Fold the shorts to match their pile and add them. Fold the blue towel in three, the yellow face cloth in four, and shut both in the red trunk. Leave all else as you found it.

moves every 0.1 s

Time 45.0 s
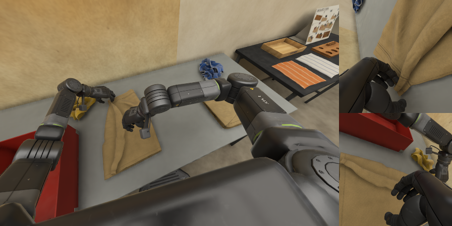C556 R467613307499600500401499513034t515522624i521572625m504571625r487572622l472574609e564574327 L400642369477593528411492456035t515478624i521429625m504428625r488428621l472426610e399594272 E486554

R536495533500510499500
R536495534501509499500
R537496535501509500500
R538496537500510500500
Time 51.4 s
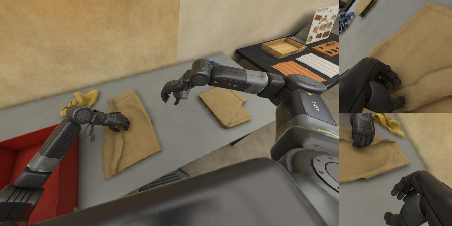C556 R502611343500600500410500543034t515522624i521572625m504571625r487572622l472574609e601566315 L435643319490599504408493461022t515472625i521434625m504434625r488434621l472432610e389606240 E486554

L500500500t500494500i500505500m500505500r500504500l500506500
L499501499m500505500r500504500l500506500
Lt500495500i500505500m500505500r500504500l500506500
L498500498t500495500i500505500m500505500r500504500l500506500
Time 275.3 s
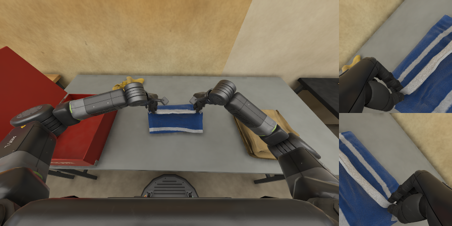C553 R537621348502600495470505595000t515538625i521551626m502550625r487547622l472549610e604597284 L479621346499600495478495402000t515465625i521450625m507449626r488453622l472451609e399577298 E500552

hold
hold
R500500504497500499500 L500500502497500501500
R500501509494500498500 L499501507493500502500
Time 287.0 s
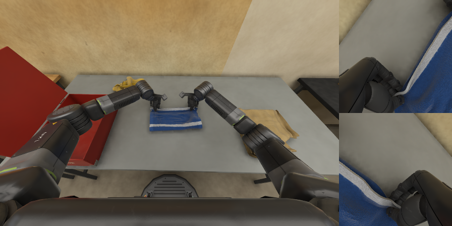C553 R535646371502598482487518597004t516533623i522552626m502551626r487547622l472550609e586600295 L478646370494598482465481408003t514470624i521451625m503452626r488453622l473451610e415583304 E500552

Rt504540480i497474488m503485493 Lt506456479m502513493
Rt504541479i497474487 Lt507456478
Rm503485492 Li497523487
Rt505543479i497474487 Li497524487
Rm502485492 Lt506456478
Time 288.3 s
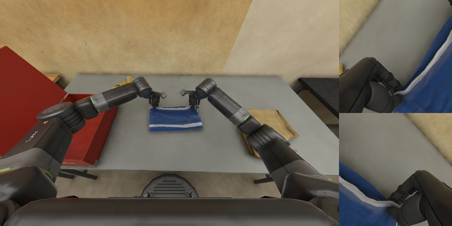C553 R535639368502599484488516598003t517533624i522552626m505551627r487547621l472550609e590599293 L478639368494599485465484408002t514468624i521451625m505451626r488453622l473451610e410580303 E500552

R501484497 L499484496501500499500
R501488497501500500500 L499488497
R501492498 L499493498501500500500
R501496499
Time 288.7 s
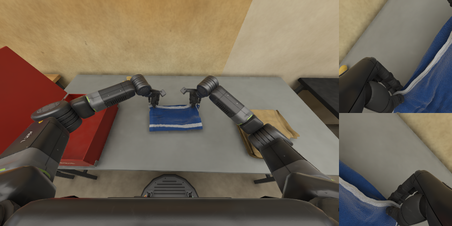C553 R535633367502599486487514598003t517533624i522552626m505551627r487547621l472550609e591598293 L478633366495599487465486407002t514468624i521451625m505451626r488453622l473451610e408578302 E500552

hold
hold
hold
R501493495501500500500 L499493495
R501486490e508495499 L499486490501500500500
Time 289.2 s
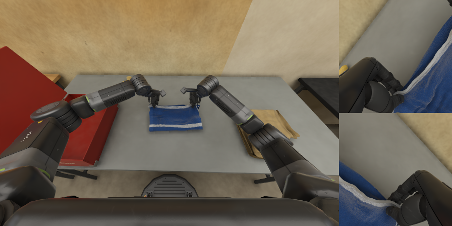C553 R535632366502599486487514598003t517533624i522552626m505551627r487547621l472550609e591598293 L478632366495599487465486407002t514468624i521451625m505451626r488453622l473451610e408578302 E500552

R501479484502500500500 L499479485502500499500
R500475482502500500500 L499475481502500499500
R501474480502500500500 L498473480
R500473480502500500500 L499473481502500499500
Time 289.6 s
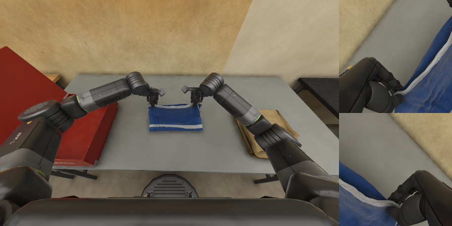C553 R535623360501599490487510599003t517533624i522552626m505551627r487547621l472550609e596596292 L478623359496599490465489407002t514468624i521451625m505451626r488453622l473451610e403575300 E500552

R501473480502500500500 L499473481502500499500
R501473481502500500500 L499474480502500499500
R501473479502500500500 L499473480e491487498
R501473477502500500500 L500473480502500500500e491487498
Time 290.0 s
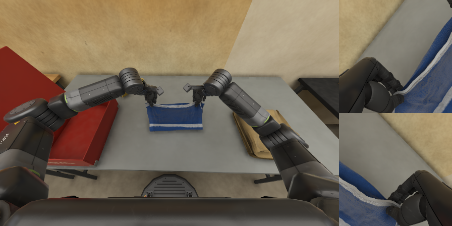C553 R536613352501600493488507599003t517533624i522552626m505551627r487547621l472550609e599594291 L478613352498600493465493407002t514468624i521451625m505451626r488453622l473451610e398571299 E500552

R501472477 L500472480502500499500m501514492e493488498
R502473479502500500500 L500473480502500499500e494490498
R502473485502498500500 L501473482502499499500e496489500
R504473492502497500500 L503473484502498499500
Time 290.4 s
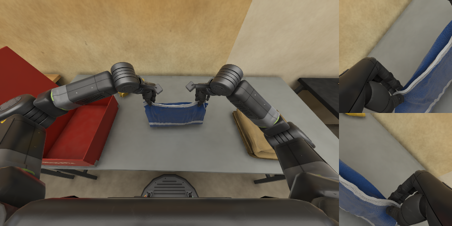C553 R536603345501600496487504599003t517533624i522552626m505551627r487547621l472550609e601591291 L478603345499600496465496406002t514468624i521451625m503451626r488453622l473451610e396567298 E500552

R508472498502495501500 L507473486502495499500
R512473502503493501500 L512473487502492500500
R517474505503491500500 L518474487503491500500
R520474507503491500500 L521475487503492499500
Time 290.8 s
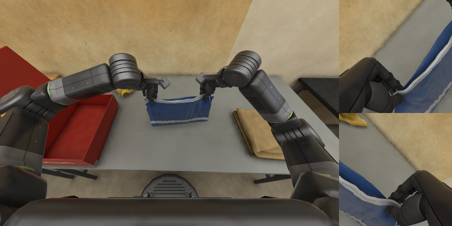C553 R540591345500600500478500597003t517534624i522553626m505551627r487547621l472550609e605586292 L483591339500600500475500403002t514468624i521451625m503451626r488453622l473451610e401562303 E500552

R522477507503491501500 L523478488503492499500
R521480506503491501500 L523481488503492500500
R522483506502491501500 L524484488503491500500e531482516
R522485507502491501500 L525486489503491500500e530471514
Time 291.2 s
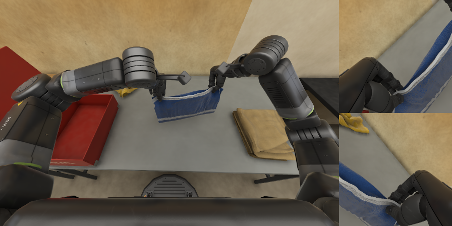C553 R548584348499600503467496594003t518534624i522553626m505551627r487547621l472550609e611582288 L491584335500600504485504401002t513468624i521451625m503451627r488453622l473451610e412557310 E500552

R523487507502491501500 L527487489503492500500e532464512
R523489506501492500500 L528489489503492500500e533464510
R524490506501492500500 L528490489503492500500e535464507
R523490506502492500500e511493490 L528491489503492500500e538462503
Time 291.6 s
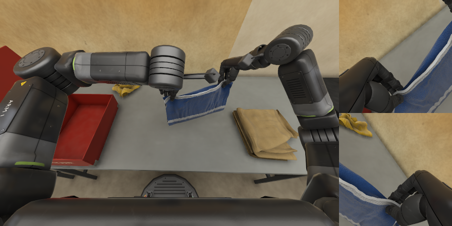C553 R559578351497600505454494589003t519534624i522553626m505551627r487547621l472550609e615578285 L505578331499600509499509400002t513468624i521451625m503451627r488452622l473451610e427541314 E500552

R523491505502492501500 L528491489503491499500e540462499
R522492504501491501500 L528493489503491499500e539463496
R521496503500491500500 L528496488502492500500e542465492
R520494504501492500500 L527495488502492500500e541467489
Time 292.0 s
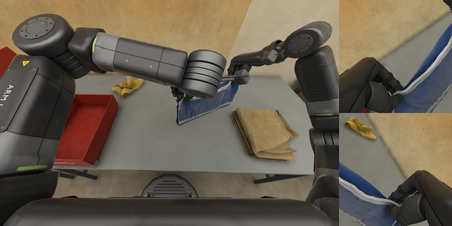C553 R568576354496600506443493582002t519534624i522553627m505551627r487547621l472550609e619577281 L517576327498599513511514402002t513468624i521451625m503451627r487452622l473451610e443526313 E500552

R519494503501492500500 L527495488502492500500e542479490
R519494503501492500500t502541478 L528495488502492500500e541489491
R518496502501492500500 L526496488501493500500e539491489
R515497501500493500500 L523497489501494500500e534489487
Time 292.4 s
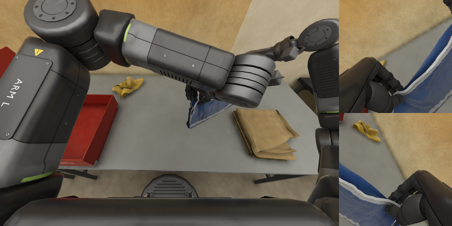C553 R576575356494600507434491575002t520534624i522553627m505550627r487547621l472550609e620575280 L529575323496599516523516404002t512468624i521451625m503451627r487452622l473451610e460519308 E500552

R512497501500495500500 L518498491501495500500e528492489
R508498500500496500500 L513498492501496500500
R503499500
L500499498
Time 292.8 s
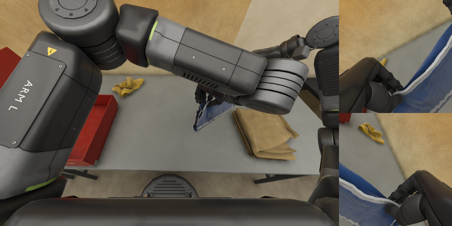C553 R580575356494600506430491571002t520534624i522553627m505550627r487547621l472550609e620575280 L535575320495598517528518406002t512468624i521451625m503450627r487452622l473451610e468517305 E500552

L498499499
hold
hold
hold
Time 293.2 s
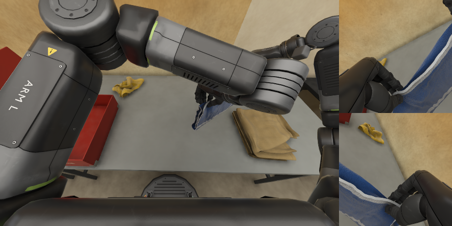C553 R580575356494600506430491571002t520534624i522553627m505550627r487547621l472550609e620575280 L535575320495598517528517406002t512468624i521451625m503450627r487452622l473451610e468517305 E500552

hold
hold
hold
hold
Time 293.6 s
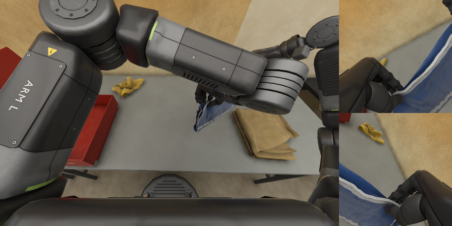C553 R580575356494600506430491571002t520534624i522553627m505550627r487547621l472550609e620575280 L535575320495598517528517406002t512468624i521451625m503450627r487452622l473451610e468517305 E500552

hold
hold
hold
hold
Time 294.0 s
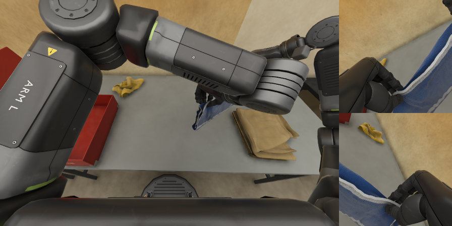C553 R580575356494600506430491571002t520534624i522553627m505550627r487547621l472550609e620575280 L535575320495598517528517406002t512468624i521451625m503450627r487452622l473451610e468517305 E500552

hold
hold
hold
hold
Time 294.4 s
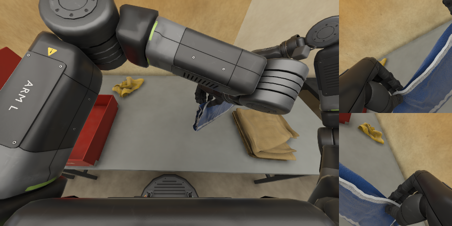C553 R580575356494600506430491571002t520534624i522553627m505550627r487547621l472550609e620575280 L535575320495598517528517406002t512468624i521451625m503450627r487452622l473451610e468517305 E500552

hold
hold
hold
hold
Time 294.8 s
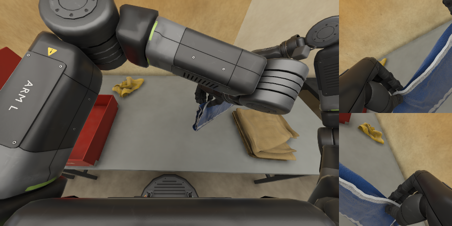C553 R580575356494600506430491571002t520534624i522553627m505550627r487547621l472550609e620575280 L535575320495598517528517406002t512468624i521451625m503450627r487452622l473451610e468517305 E500552

hold
hold
hold
B500502504
